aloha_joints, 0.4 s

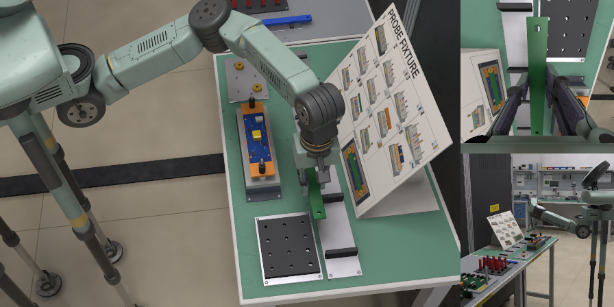R joints 8 110 86 80 71 97 23, 596 -437 929, 1 -1 -100, -93 37 -1, 25. Torso joints 571. Camera 201 -952 1918, 23 55 -81, 89 -45 -6
[0.131, 1.926, 1.498, 1.390, 1.242, 1.689, 0.393, 0.21, 0.571]

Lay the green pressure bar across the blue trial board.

[-0.149, 1.958, 1.378, 1.694, 1.162, 1.698, 0.338, 0.00, 0.571]
